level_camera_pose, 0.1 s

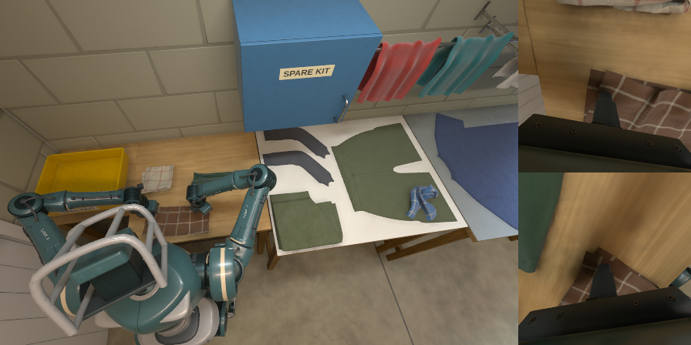R -241 1066 383, -1 100 1, 76 1 -65, 0. L -481 1066 364, 0 100 0, 100 0 2, 0. Base. Camera 1080, 2 87 49, 100 -2 0
R440766346499600501576501435000 L380766341500600500600500502000 B500500500

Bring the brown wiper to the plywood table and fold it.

R442767346499600500576501435000 L378767341499600500600501502000
